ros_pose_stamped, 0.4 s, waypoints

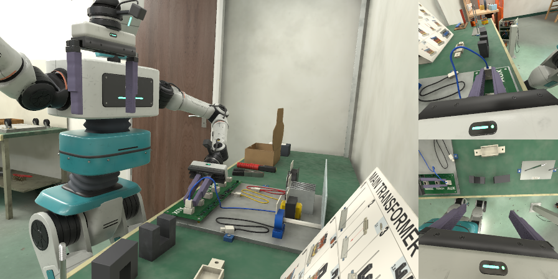R 304 -215 331, 0 0 -100, 0 -100 0, 128. L 345 65 48, 15 -89 -43, -99 -17 0, 20. Base. Camera 830 -628 364, -52 84 -15, 85 53 4
right_pose: {position: {x: 0.3044, y: -0.2147, z: 0.3307}, orientation: {x: -1.000, y: 0.000, z: 0.000, w: 0.000}}
right_gripper: {position: 0.1280}
left_pose: {position: {x: 0.3447, y: 0.0647, z: 0.0485}, orientation: {x: 0.647, y: -0.545, z: 0.408, w: 0.345}}
left_gripper: {position: 0.0197}
base: {forward: 0.0000, left: 0.0000, turn_left: 0.000}

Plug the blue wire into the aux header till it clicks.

right_pose: {position: {x: 0.3044, y: -0.2148, z: 0.3302}, orientation: {x: -1.000, y: 0.000, z: 0.000, w: 0.000}}
left_pose: {position: {x: 0.3446, y: 0.0649, z: 0.0485}, orientation: {x: 0.647, y: -0.544, z: 0.408, w: 0.345}}
left_gripper: {position: 0.0310}
base: {forward: -0.0002, left: 0.0000, turn_left: 0.000}
